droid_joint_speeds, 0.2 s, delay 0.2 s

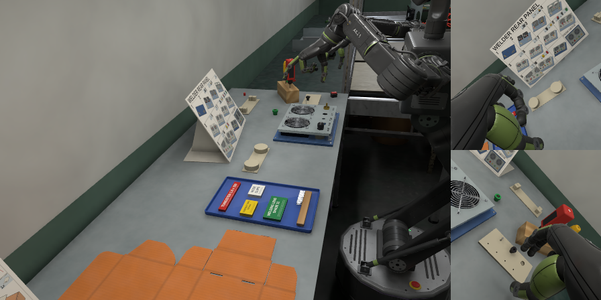R joints 97 97 -84 124 88 -64 14, 384 -376 198, 1 1 -100, 96 26 1, 50, tips 15 14 125, 23 80 125, 6 79 126, -10 40 66, -22 39 60. L joints 126 69 -90 122 90 -90 54, 403 265 329, -1 -1 -100, -100 1 1, 61, tips 14 -6 125, 19 -31 88, 4 -132 119, -9 -33 67, -19 -34 62. Torso joints 425. Base. Camera 239 1443 690, 34 -81 -47, -93 -35 -7

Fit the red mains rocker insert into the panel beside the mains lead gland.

[-0.05, 0.15, -0.58, -0.49, 0.53, 0.49, -1.28, 0.48, 0.000, 0.000, 0.000, 0.000, 0.000, 0.000, 0.000, 0.000, 0.000, 0.000, 0.000, 0.000, 0.000, 0.000, 0.000, -0.05, 0.01, 0.04, 0.01, -0.02, 0.00, 0.01, 0.37, 0.000, 0.000, 0.000, 0.000, 0.000, 0.000, 0.000, 0.000, 0.000, 0.000, 0.000, 0.000, 0.000, 0.000, 0.000, 0.006, 0.000, 0.000, 0.00]
